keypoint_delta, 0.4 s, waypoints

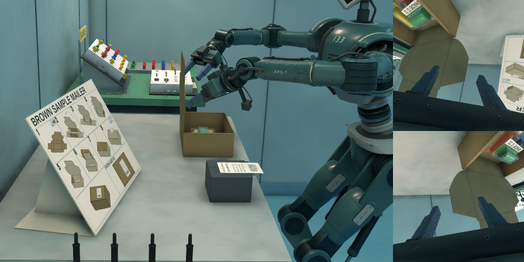R -3 398 1956, -57 58 -58, 70 -2 -71, 74. L 23 396 1569, -64 59 49, -59 3 -81, 74. Base. Camera 1398, 1 30 95, 100 -4 0

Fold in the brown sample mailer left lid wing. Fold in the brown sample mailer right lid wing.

R485518488501495493495494500 L484520509501495508495493500 B500500500
